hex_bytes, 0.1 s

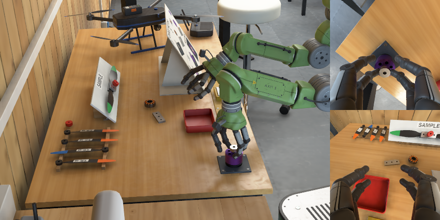R 57 871 1766, -76 62 -19, -23 0 97, 71, tips 18 -43 147, 18 43 147, -18 43 147, -18 -43 147. L 171 925 1428, 1 100 0, -74 0 68, 42, tips 19 29 147, 18 -29 147, -18 -19 146, -18 19 146. Base. Camera 994, -2 48 88, 100 4 0

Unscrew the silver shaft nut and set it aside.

8008008008008008006F08008008008008008008008008008008008007F07DC8028048165FEA9D800800800800800800800800800800800800800800800
